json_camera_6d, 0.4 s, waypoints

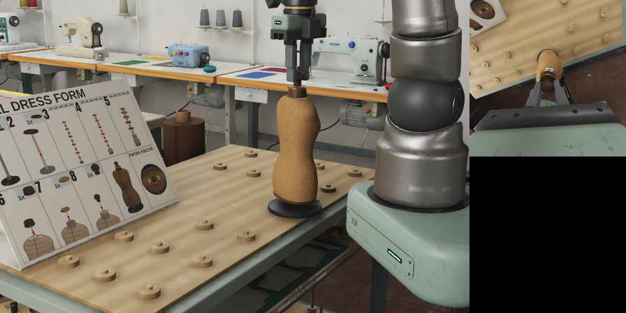R 128 -165 1275, 0 96 27, 78 -17 60, 25. Base. Camera 492, -1 -96 -27
{"arm": {"position": [0.128, -0.165, 1.275], "rotation": [-0.625, -0.212, 0.752, 0.781, -0.173, 0.600], "gripper": 0.025}, "base": [0.000, 0.000, 0.000]}

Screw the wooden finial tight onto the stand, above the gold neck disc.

{"arm": {"position": [0.128, -0.166, 1.275], "rotation": [-0.576, -0.222, 0.786, 0.817, -0.161, 0.554], "gripper": 0.040}, "base": [0.000, 0.000, 0.000]}
